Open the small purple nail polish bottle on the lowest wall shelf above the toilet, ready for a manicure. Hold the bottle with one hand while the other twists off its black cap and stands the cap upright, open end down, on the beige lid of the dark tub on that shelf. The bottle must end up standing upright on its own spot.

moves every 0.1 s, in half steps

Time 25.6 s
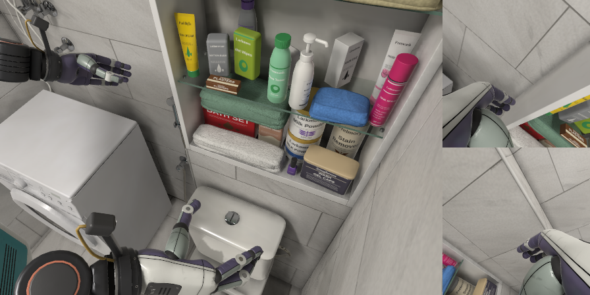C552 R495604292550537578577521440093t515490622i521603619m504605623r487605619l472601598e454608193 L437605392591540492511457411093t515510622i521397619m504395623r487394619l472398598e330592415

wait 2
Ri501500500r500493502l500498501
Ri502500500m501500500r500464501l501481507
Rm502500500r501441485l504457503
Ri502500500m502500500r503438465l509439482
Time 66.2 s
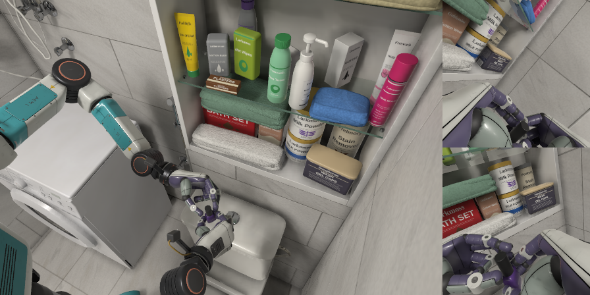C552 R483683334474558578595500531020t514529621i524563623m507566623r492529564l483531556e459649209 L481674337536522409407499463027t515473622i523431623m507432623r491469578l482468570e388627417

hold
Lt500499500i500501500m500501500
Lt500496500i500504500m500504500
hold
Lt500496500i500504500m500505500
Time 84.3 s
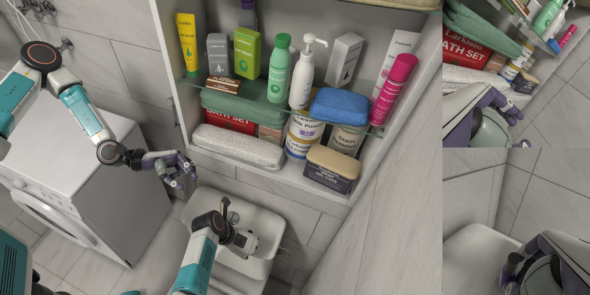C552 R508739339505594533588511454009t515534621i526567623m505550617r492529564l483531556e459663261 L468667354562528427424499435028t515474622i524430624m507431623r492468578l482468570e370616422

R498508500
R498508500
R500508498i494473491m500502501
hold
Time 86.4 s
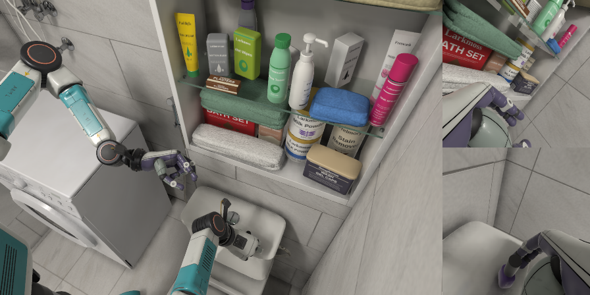C552 R508740339505594533588511454050t515515622i524581623m506580622r492530575l482531568e459663261 L468667354562528427424499435028t515474622i524430624m507431623r492468578l482468570e370616422

R500496498502492498500i499500500m500497500l500501503 L501496494501486506500t500502500i500497500m500499500
R499492494504484497500i499496500m500497500 L504494487502472514500i500497500
R501490492508478497500t501505499i499497500 L507494481505460521500
R501490490507474495500t500498500i500502500 L509494478508452525500
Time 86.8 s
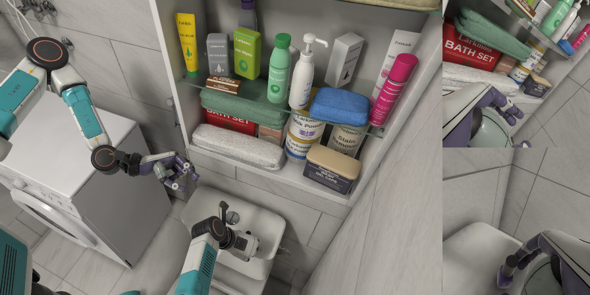C552 R507739338503593536593511464044t515519622i523579623m506577623r491531578l482532570e460662256 L469666352572535440438494422032t515475622i524428624m507430623r492468578l482468570e381611420

R501490490507472495500t500499500i501500500 L507496479508448527500
R501488492507472495500t500499500i500499500m500498500 L507494479508446527500
R501488492507474495500t501513497i499491499m500493498r500499496l501500498 L509494476508446527500
R501488492509474495500t500500501i499500500m500500501r500500499l500500501 L511494476506448525500e608468409
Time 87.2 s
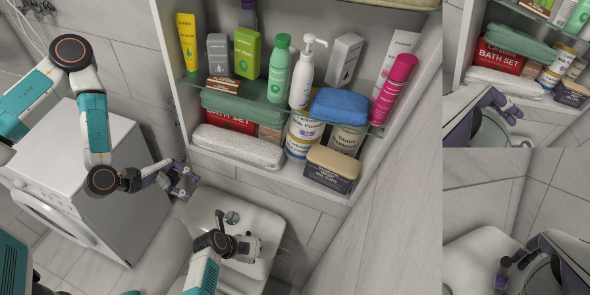C552 R508737337499591541599508485041t515520621i524578623m506575622r491531578l482532570e462660247 L471666349580553473474490404032t515476622i524427624m507430623r492468578l482468570e406604406

R499488492509472495500t500499501i500499500m500501501l500500501 L511492476506448525500e596448395
R501488492507472495500t499493501m500504501r500500501 L513492476508448527500e582434385
R502488490507474495500t500497500 L515492476506448527500e564432383
R502488490509476495500t500501500i500499500m500497500 L515492478502448526500e547450396
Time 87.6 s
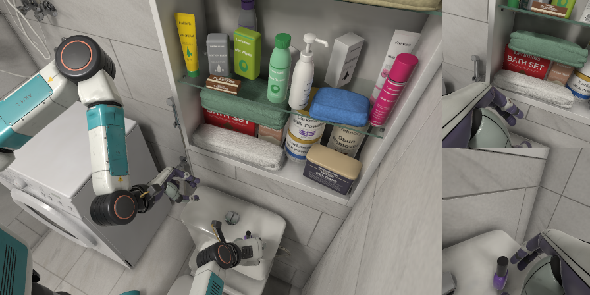C552 R508734335494589545600504506043t515519622i523577623m506577623r491531578l481532570e463658239 L473665345572569506514493401032t515476622i524427624m507430623r492468578l482468570e424592382

R499492492512478496500t500503500i500496500 L513492478498450527500
R499496494512484498500t501508499m500496499r500500499l501500500 L515496480492452527500
R502500498514490498500t500501500i500499500m500499500 L516500485484452527500
R502502500518496497500t500501500i500499500 L516500487479454525500
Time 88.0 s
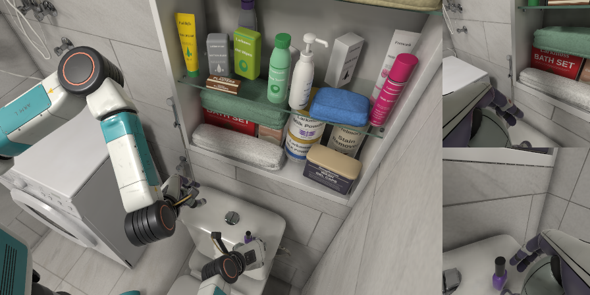C552 R508733334489585552598501519034t516524622i523574623m506573623r491531578l482532570e463658234 L476665342550583524551494414032t515476622i524427624m507430623r492468578l482468570e431592371

R498506502520504501500 L516500487475454524500
R497510505523508503500t500499500l500501501e451576481 L519500489473456522500
R499512504525512502500e421610485 L519500491473456522500
R502514500525514502500e407612498 L517502489473456522500
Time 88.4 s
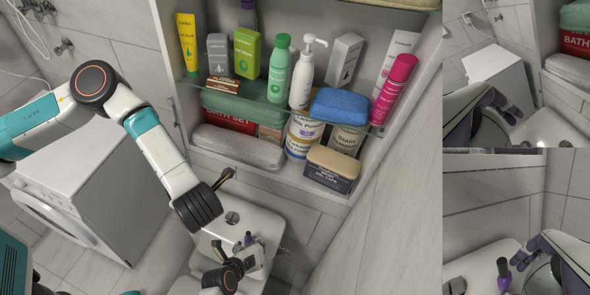C552 R508735335491574566599499514036t515522622i523573623m506573623r491531578l481532570e453673231 L479666339526595520578492438032t515476622i524427624m507430623r492468578l482468570e434599368

R504514497525516502500e409596513 L517502489471456522500
R502518500525516502500e416578522 L517502491473456522500
R500516500522514501500e433558524 L515502494477460520500
R498512500518512501500e449540522 L513502494480468517500e510522482
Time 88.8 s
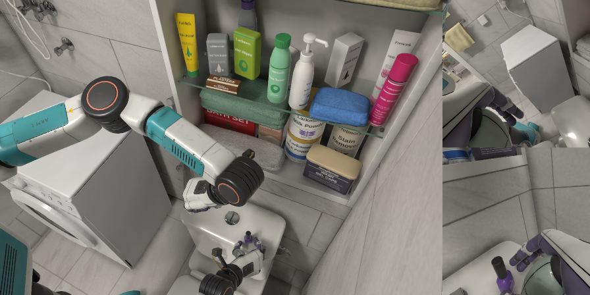C552 R508738336497562579600500504036t515522622i523573623m506573623r491531578l481532571e436690234 L482666336505600505595497469032t515476622i524427624m507430623r492468578l482468570e437607364

R500506502512508500500 L507500495487482510500e504508487
L502500498e501502496
Le498496500
hold
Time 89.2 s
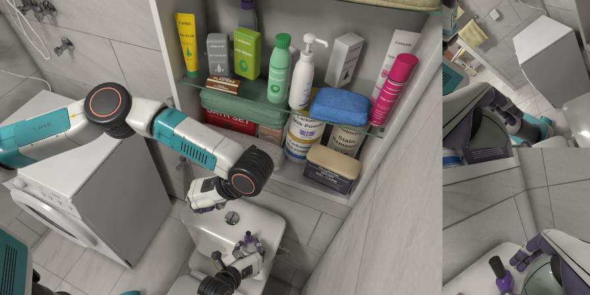C552 R508738336500557582600500500036t515522622i523573623m506573623r491531578l481532571e432693236 L483667335500600500597500477032t515476622i524427624m507430623r492468578l482468570e438608362

R498500500
R500500502
hold
hold
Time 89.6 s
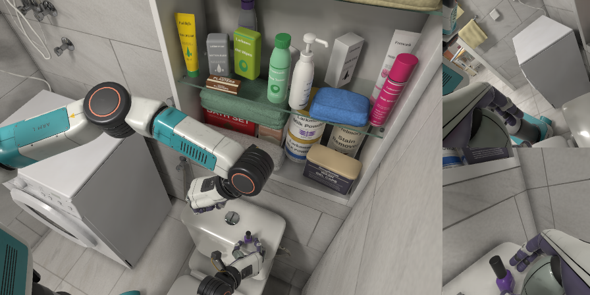C552 R509738336500557582600500500036t515522622i523573623m506573623r491531578l481532571e432693236 L483667336500600500597500477032t515476622i524427624m507430623r492468578l482468570e438608362

hold
hold
R497498496
hold
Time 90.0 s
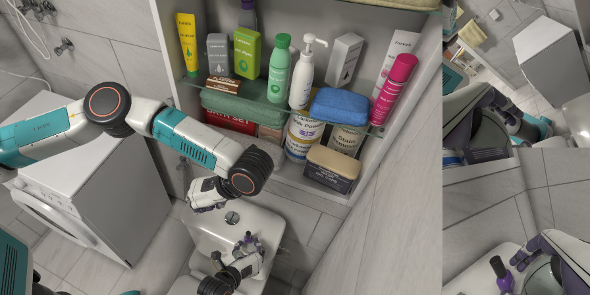C552 R508738336500557582600500500036t515522622i523573623m506573623r491531578l481532571e432693236 L483667336500600500597500476032t515476622i524427624m507430623r492468578l482468570e438608362

hold
hold
R499502506t500501500i500499500m500499500
R499506510500498502500t500503500i500497500m500497500l501500500
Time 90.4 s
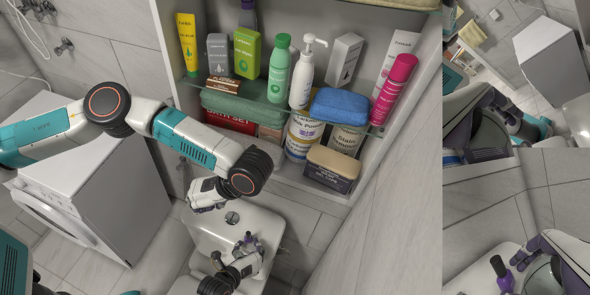C552 R508739336500557582600500500036t515522622i523573623m506573623r491531578l481532571e432693236 L483667336500600500597500476032t515476622i524427624m507430623r492468578l482468570e438607362

R500508514500496502500t500508499i500495500m500495499r500499496l501499497e508490515
R500508514500494500500t500501500i501500500m500499500r500500499l501500500e509492517
R498508514i500501500m500501500r500500501e506494513
R499506508500496500500r500500502e505498509
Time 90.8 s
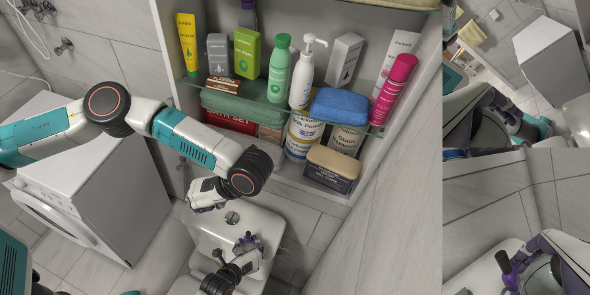C552 R508741339497557582600500504032t515525622i524571623m506571623r491531578l482532570e434692239 L483667336500600500597500476032t515476622i524427624m507430623r492468578l482468570e438607362

R499500504e503498506
Rt500499500e500500502
hold
R500500500t500502500i500497500m500498500
Rt500505500i500494500m500495500
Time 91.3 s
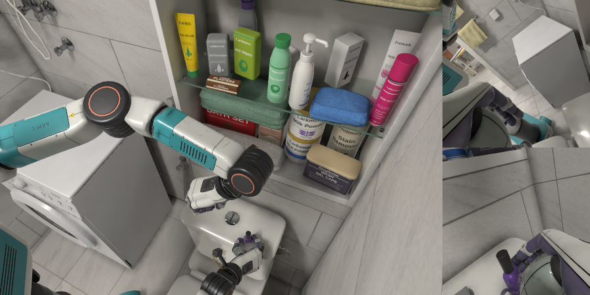C552 R508741340496557582600500505033t515524622i523571623m506572623r491531579l482532570e434692240 L483667336500600500597500476032t515476622i524427624m507430623r492468578l482468570e438607362

Ri500494500m500495500
Rt500504500i500494500m500495500
Rt500504500i500493499m500495500
Rt499500500i500498500m500499500
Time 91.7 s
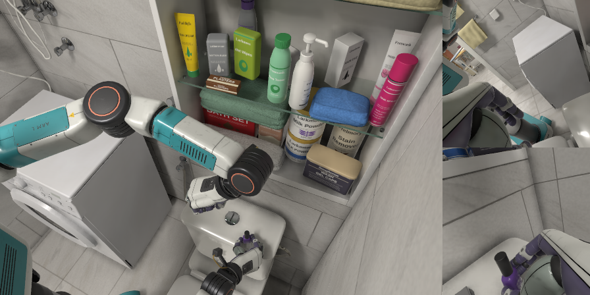C552 R508741340496557582600500505023t515527622i524565623m507566623r491531579l482532570e434692240 L483667336500600500597500477032t515476622i524427624m507430623r492468578l482468570e437607362

R500500500t501512497i499494499m500495498r500500497l501500499
Rt503523491i498490497m499490495r500499496l501499497
R500500498t504530487i498485496m499486494r500499496l502499496
Ri498485495r500499496l502499496
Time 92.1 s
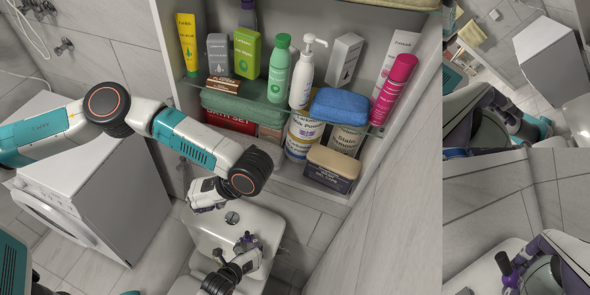C552 R508741340496557582600500505020t515529621i523564623m506565623r491530576l482531567e434692240 L483667336500600500597500476032t515476622i524427624m507430623r492468578l482468570e438607362

Rt503529488i498483495m499485494r500499496l502500496
R500498500t503528488r500499496l501499496
R498498500r500499496l501499496
Rt503529487r500499496l501499496
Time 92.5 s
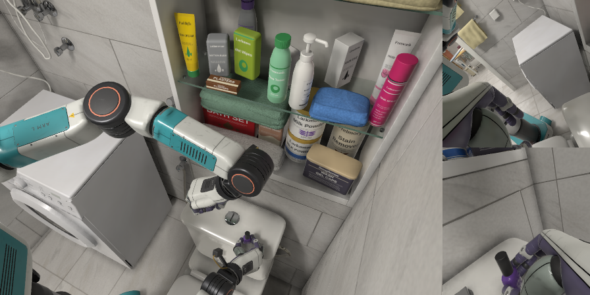C552 R508741340496557582600500505020t515529622i524564623m506565623r492529572l484530562e434692240 L483667336500600500597500476032t515476622i524427624m507430623r492468578l482468570e438607362

Rr500499496
R500488502r500499496l500500498
R498474500500498498500r500499496
R490456498502494498500e496502476
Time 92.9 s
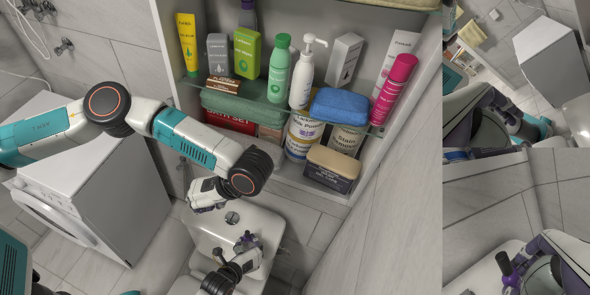C552 R508738340496557582600500505020t515529622i524564623m506565623r492528568l483530559e434692239 L483667336500600500597500476032t515476622i524427624m507430623r492468578l482468570e438607362

R479442495502492498500r500500496l500501499e497498464
R471432492502488498500e503490453
R462426489502486500500
R456422488500484500500
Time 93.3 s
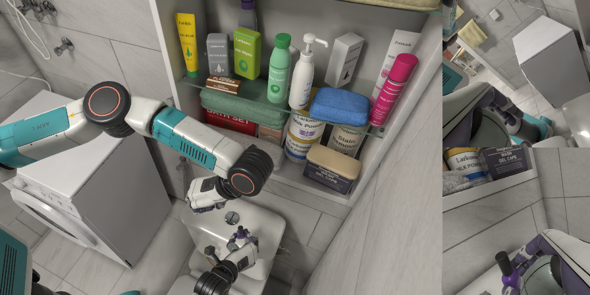C552 R502724338490556582599499513020t515529622i524564623m506565623r492528566l483531557e434690229 L483667336500600500597500476032t515476622i524427624m507430623r492468578l482468570e438607362

R452416489500482500500
R452414491502482500500
R454416491502484500500
R460416492500486500500
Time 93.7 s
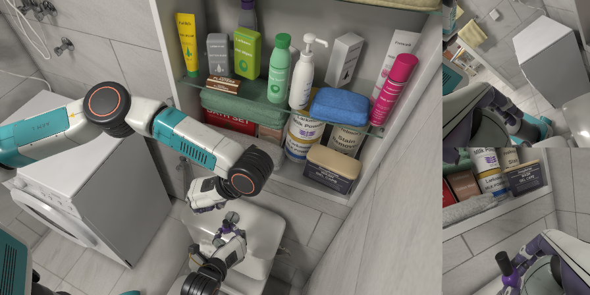C552 R491706336481556580597498525020t515529622i524564623m506565623r492528565l483531557e437685219 L483667336500600500597500476032t515476622i524427624m507430623r492468578l482468570e438607362

R467418495500488502500
R473420498500492502500
R480424499500494500500
R486434502
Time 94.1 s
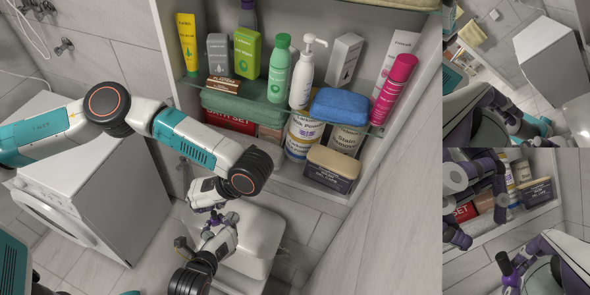C552 R485689335475557579595499531020t515529622i524564623m506565623r492528565l483531557e442679215 L483667336500600500597500476032t515476622i524427624m507430623r492468578l482468570e438607362

R490450501
R494472501
hold
R500498500
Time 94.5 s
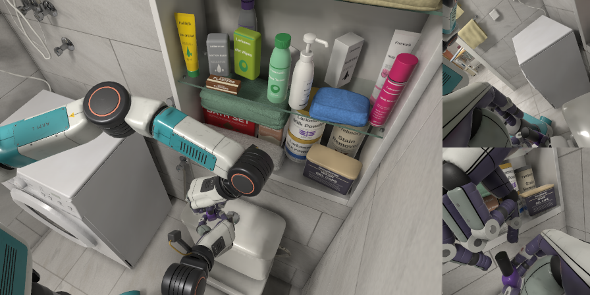C552 R484682335475557579595499531020t515529622i524564623m506565623r492528565l483531557e443677215 L483667336500600500597500476032t515476622i524427624m507430623r492468578l482468570e438607362

hold
hold
hold
hold
